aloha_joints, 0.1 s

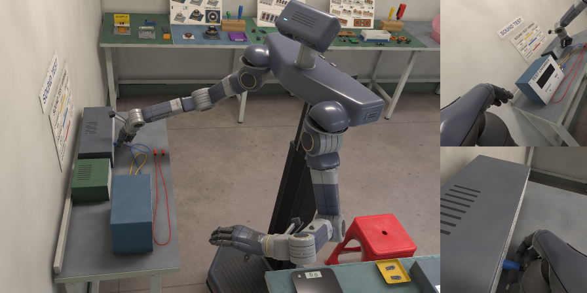R joints 55 49 -67 43 15 -58 120, 554 -554 24, 47 7 -88, -33 -91 -24, 1, tips 17 35 106, 19 57 107, 6 45 62, -10 43 56, -22 42 51. L joints 85 32 -49 97 88 -94 -62, 421 310 256, 27 -34 -90, -56 71 -44, 96, tips 15 12 123, 21 -106 124, 4 -106 125, -13 -107 122, -28 -104 102. Torso joints 684. Base. Camera 839 897 1198, -39 -68 -62, -89 44 9
[1.483, 0.551, -0.854, 1.701, 1.529, -1.634, -1.077, 1.00, 0.015, 0.012, 0.123, 0.021, -0.106, 0.124, 0.004, -0.106, 0.125, -0.013, -0.107, 0.122, -0.028, -0.104, 0.102, 0.955, 0.851, -1.166, 0.747, 0.264, -1.018, 2.093, 0.01, 0.017, 0.035, 0.106, 0.019, 0.057, 0.107, 0.006, 0.045, 0.062, -0.010, 0.043, 0.056, -0.022, 0.042, 0.051, 0.684, 0.000, 0.000, 0.000]

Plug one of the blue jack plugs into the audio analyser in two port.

[1.484, 0.550, -0.853, 1.702, 1.530, -1.635, -1.077, 1.00, 0.015, 0.012, 0.123, 0.021, -0.106, 0.124, 0.004, -0.106, 0.125, -0.013, -0.107, 0.122, -0.028, -0.104, 0.102, 0.959, 0.848, -1.167, 0.750, 0.263, -1.022, 2.092, 0.00, 0.018, 0.045, 0.101, 0.020, 0.047, 0.102, 0.006, 0.045, 0.062, -0.010, 0.044, 0.055, -0.022, 0.042, 0.051, 0.684, 0.000, 0.000, 0.000]
